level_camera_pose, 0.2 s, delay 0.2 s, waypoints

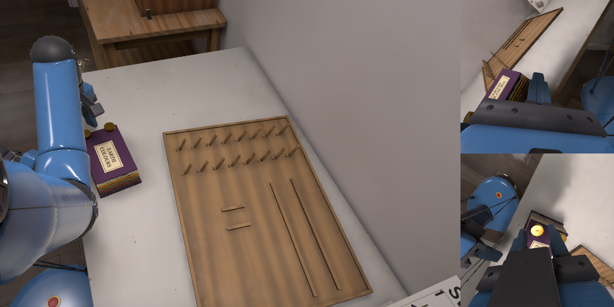R -289 668 521, 1 100 0, 43 0 90, 45. L -280 703 364, 91 35 -22, -41 66 -63, 0. Base. Camera 758, 9 81 58, 99 -11 0
R428667380501600500543500590045 L430676341591535478459566437000 B500500500

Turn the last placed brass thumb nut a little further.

R428660380501600500542499591045 L430676341591535478460566437030
